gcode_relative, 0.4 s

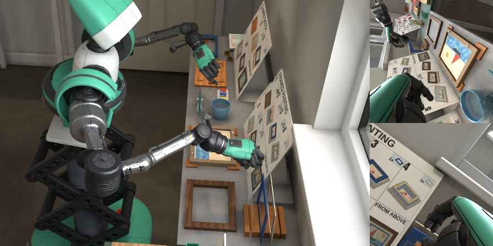R 573 -253 195, 41 8 -91, 91 1 41, 15, tips 15 32 124, 23 62 125, 6 62 125, -10 40 66, -22 39 60. L 462 267 177, 65 0 -76, 0 100 -1, 26, tips 15 -18 124, 15 -75 125, 6 -43 74, -10 -40 66, -22 -39 60. Base. Camera 368 -1507 1316, -1 79 -61, 100 4 4

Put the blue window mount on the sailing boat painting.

T1 G91 G1 X26.9 Y-56.5 Z-15.2 A-3.1 B12.2 C-2.2 S14.3
T2 G91 G1 X0.0 Y0.0 Z0.0 A0.0 B0.0 C0.0 S26.2
